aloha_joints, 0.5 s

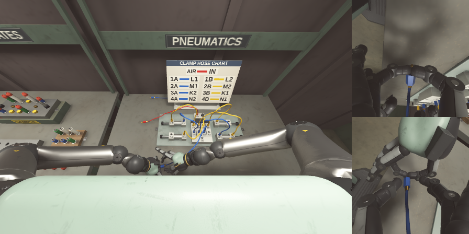R joints 53 40 -115 120 -9 -16 99, 248 60 127, -5 77 -64, 84 38 39, 29, tips 0 -24 144, 23 102 129, 0 23 147, -23 38 147. L joints 38 53 -98 126 -31 -43 -38, 246 94 65, 9 -36 -93, 97 24 0, 0, tips 0 10 128, 23 -79 145, 0 -5 130, -23 -78 145. Torso joints 925. Base. Head 0 57. Camera 124 1 818, 54 0 -84, 0 -100 0
[0.660, 0.923, -1.709, 2.192, -0.545, -0.752, -0.667, 0.00, 0.000, 0.010, 0.128, 0.023, -0.079, 0.145, 0.000, -0.005, 0.130, -0.023, -0.078, 0.145, 0.921, 0.704, -1.999, 2.088, -0.160, -0.273, 1.732, 0.23, 0.000, -0.024, 0.144, 0.023, 0.102, 0.129, 0.000, 0.023, 0.147, -0.023, 0.038, 0.147, 0.925, 0.000, 0.000, 0.000, 0.000, 0.999]

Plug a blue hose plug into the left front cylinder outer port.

[0.660, 0.923, -1.709, 2.192, -0.547, -0.752, -0.665, 0.00, 0.000, -0.007, 0.115, 0.023, -0.079, 0.145, 0.000, 0.021, 0.108, -0.023, -0.078, 0.145, 0.826, 0.662, -2.031, 1.936, -0.005, -0.182, 1.505, 0.24, 0.000, -0.024, 0.144, 0.023, 0.102, 0.129, 0.000, 0.023, 0.147, -0.023, 0.038, 0.147, 0.924, 0.000, 0.000, 0.000, 0.000, 0.999]
